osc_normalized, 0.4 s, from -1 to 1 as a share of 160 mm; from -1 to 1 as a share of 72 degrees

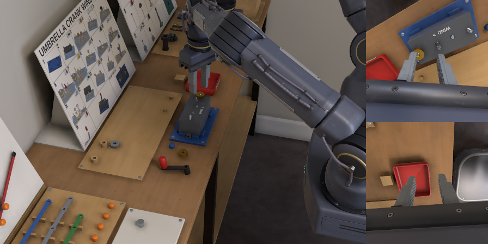R 493 -353 110, 0 0 -100, -100 -3 0, 38. L 502 -136 105, 0 0 -100, 49 87 0, 33. Base. Camera 147 1218 1010, 23 -77 -59, -96 -29 1

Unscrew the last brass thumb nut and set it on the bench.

[0.000, 0.000, 0.000, 0.000, 0.000, 0.000, 0.32, 0.000, -0.102, 0.017, 0.000, -0.002, -0.286, 0.39, 0.000, 0.000, 0.000]
